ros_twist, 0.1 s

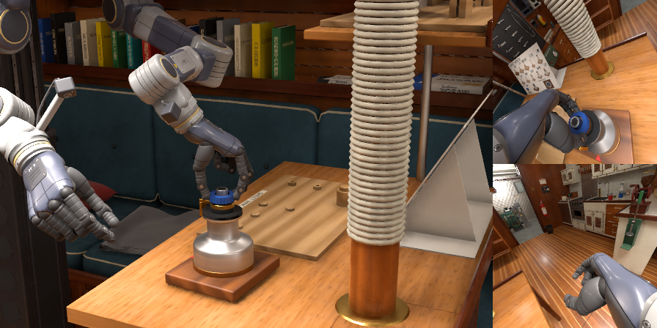R 519 -468 1084, 61 36 -71, 50 -87 -1, 20, tips 15 23 124, 15 71 125, 6 43 74, -10 41 66, -21 39 59. L 517 -137 1029, 0 -1 -100, -85 -53 0, 38, tips 16 -18 124, 24 -71 125, 6 -71 125, -9 -41 58, -21 -40 52. Base. Camera 1083 -1165 1440, -43 85 -29, 89 45 -1

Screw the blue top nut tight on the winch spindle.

right_twist: {linear: {x: 0.000, y: 0.000, z: 0.000}, angular: {x: 0.00, y: 0.00, z: 0.00}}
right_gripper: {position: 0.019}
right_thumb: {thumb_x: 0.000, thumb_y: 0.000, thumb_z: 0.000}
right_index: {index_x: 0.000, index_y: 0.000, index_z: 0.000}
right_middle: {middle_x: 0.000, middle_y: 0.000, middle_z: 0.000}
right_ring: {ring_x: 0.000, ring_y: 0.000, ring_z: 0.000}
right_little: {little_x: 0.000, little_y: 0.000, little_z: 0.000}
left_twist: {linear: {x: 0.000, y: 0.000, z: 0.000}, angular: {x: -0.03, y: 0.00, z: -1.91}}
left_gripper: {position: 0.024}
left_thumb: {thumb_x: 0.000, thumb_y: 0.000, thumb_z: 0.000}
left_index: {index_x: 0.000, index_y: 0.000, index_z: 0.000}
left_middle: {middle_x: 0.000, middle_y: 0.000, middle_z: 0.000}
left_ring: {ring_x: -0.009, ring_y: -0.007, ring_z: -0.007}
left_little: {little_x: -0.004, little_y: -0.010, little_z: -0.006}
cmd_vel: {linear: {x: 0.000, y: 0.000}, angular: {z: 0.00}}
